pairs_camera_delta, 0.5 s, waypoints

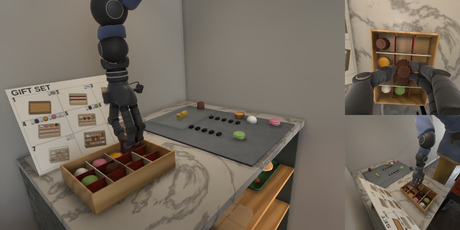R -141 72 653, 6 95 31, 71 17 -68, 28, tips 0 -25 176, 15 25 178, -15 26 178. Base. Camera 1225, -6 -95 -30

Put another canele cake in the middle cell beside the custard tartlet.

position x=-1 y=+2 z=-2 rotation rx=-0.3 ry=+0.0 rz=+0.3 grip=-15 thumb thumb_x=+0 thumb_y=+17 thumb_z=-6 index index_x=+0 index_y=-15 index_z=-4 middle middle_x=+0 middle_y=-16 middle_z=-5 | base forward=+0 left=+0 turn_left=+0.0
